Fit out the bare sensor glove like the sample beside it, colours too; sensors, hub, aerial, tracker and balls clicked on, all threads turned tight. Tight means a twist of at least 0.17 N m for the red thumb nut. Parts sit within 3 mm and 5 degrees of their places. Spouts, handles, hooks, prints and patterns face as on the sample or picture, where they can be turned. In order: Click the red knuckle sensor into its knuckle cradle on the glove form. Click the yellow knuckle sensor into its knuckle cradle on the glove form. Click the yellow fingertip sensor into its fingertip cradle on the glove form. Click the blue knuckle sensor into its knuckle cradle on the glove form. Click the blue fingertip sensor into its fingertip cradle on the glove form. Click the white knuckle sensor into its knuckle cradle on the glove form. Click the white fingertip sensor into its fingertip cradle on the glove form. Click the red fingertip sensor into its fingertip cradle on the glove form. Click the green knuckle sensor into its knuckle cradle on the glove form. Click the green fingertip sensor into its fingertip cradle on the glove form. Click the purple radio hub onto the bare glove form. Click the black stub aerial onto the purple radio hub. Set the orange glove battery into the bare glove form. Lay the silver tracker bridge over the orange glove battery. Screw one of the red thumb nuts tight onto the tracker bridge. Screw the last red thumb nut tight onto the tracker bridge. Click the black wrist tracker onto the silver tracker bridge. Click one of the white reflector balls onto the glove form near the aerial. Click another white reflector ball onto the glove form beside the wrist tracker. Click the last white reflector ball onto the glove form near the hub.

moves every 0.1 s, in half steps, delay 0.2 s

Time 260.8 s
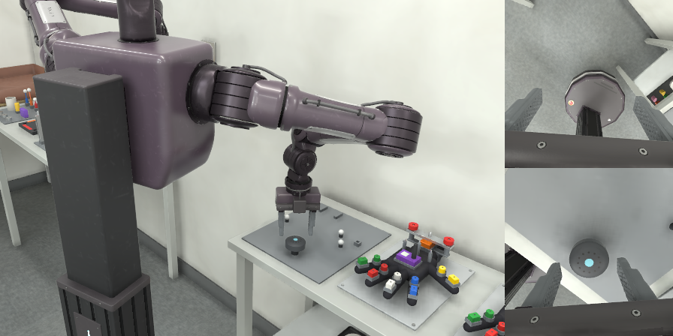C524 R532672521500600500600500504066e569577463 L429611606500600500599500487110e362526577

R499536497
R499532497
R498526499
R499520497
hold
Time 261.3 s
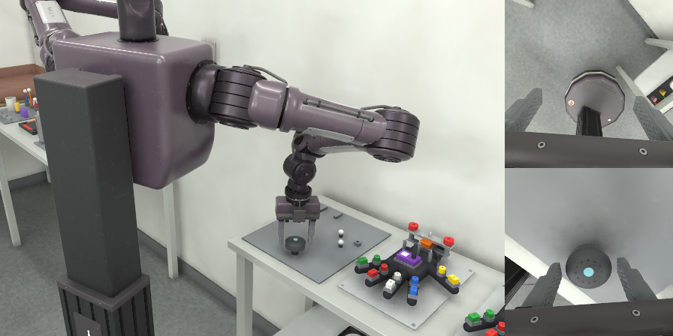C524 R532680520500600500600500504066e568581464 L429611606500600500599500487110e362526577

R498502499
hold
R500498500500500500460
R501498498500500500460
R499498497500500500460
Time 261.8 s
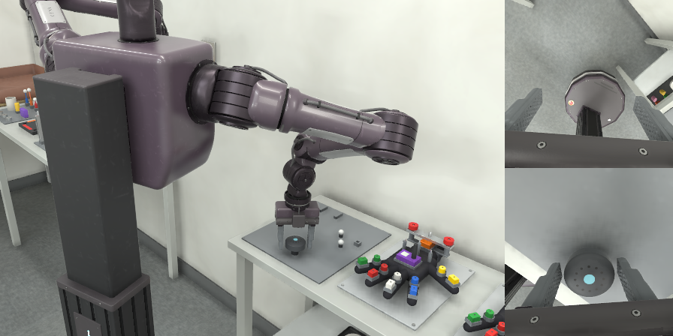C524 R532682520500600500600500504066e568581464 L429611606500600500599500487110e362526577

hold
R498500499500500500460
R498500499500500500490
R498500499500500500490
R499500497500500500490
hold
